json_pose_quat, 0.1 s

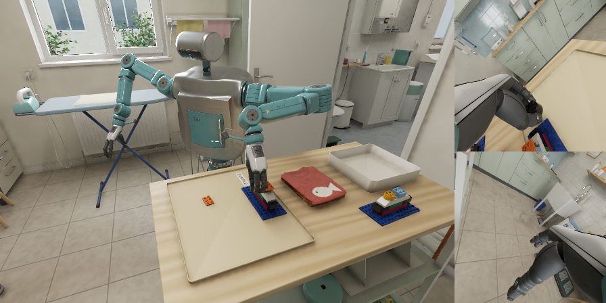R 322 -467 -4, 0 0 -100, 100 0 0, 96, tips 15 -12 123, 21 106 124, 4 106 125. L 526 379 139, 0 0 -100, -76 -65 0, 24, tips 16 -26 124, 20 -65 125, 4 -64 125. Base. Camera 1133 554 604, -80 -36 -47, -40 92 -1
{"right": {"position": [0.322, -0.467, -0.004], "rotation": [0.000, 0.706, 0.708, 0.001], "gripper": 0.096, "thumb": [0.015, -0.012, 0.123], "index": [0.021, 0.106, 0.124], "middle": [0.004, 0.106, 0.125]}, "left": {"position": [0.526, 0.379, 0.139], "rotation": [0.001, 0.907, -0.420, 0.001], "gripper": 0.024, "thumb": [0.016, -0.026, 0.124], "index": [0.020, -0.065, 0.125], "middle": [0.004, -0.064, 0.125]}, "base": [0.000, 0.000, 0.000]}

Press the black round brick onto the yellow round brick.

{"right": {"rotation": [0.000, 0.707, 0.708, 0.000]}, "left": {"position": [0.496, 0.438, 0.139], "rotation": [0.001, 0.911, -0.412, -0.002], "gripper": 0.009, "thumb": [0.018, -0.054, 0.114], "index": [0.020, -0.048, 0.119], "middle": [0.004, -0.053, 0.121]}}
